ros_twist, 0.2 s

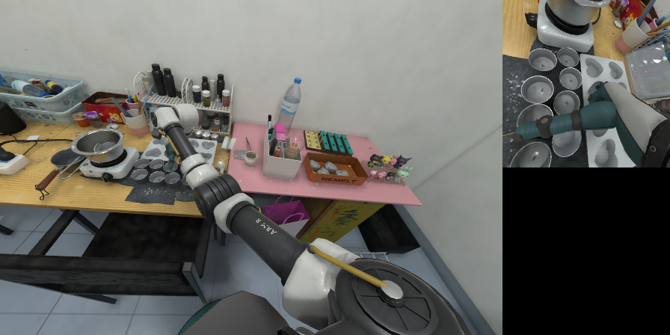R 710 -176 22, -28 -3 -96, 90 33 -27, 96, tips 95 -23 82, 20 42 63, 4 136 116, -13 105 122, -21 37 55. Base. Head -38 36. Camera 169 -56 543, 49 -50 -72, -60 -79 13

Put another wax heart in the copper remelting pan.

twist: {linear: {x: 0.000, y: 0.001, z: 0.048}, angular: {x: 0.00, y: 0.00, z: 0.00}}
gripper: {position: 0.096}
thumb: {thumb_x: 0.000, thumb_y: 0.000, thumb_z: 0.000}
index: {index_x: 0.000, index_y: 0.000, index_z: 0.000}
middle: {middle_x: 0.000, middle_y: 0.000, middle_z: 0.000}
ring: {ring_x: 0.000, ring_y: 0.000, ring_z: 0.000}
little: {little_x: 0.000, little_y: 0.000, little_z: 0.000}
cmd_vel: {linear: {x: 0.000, y: 0.000}, angular: {z: 0.00}}
head: {pan: 0.00, tilt: 0.00}
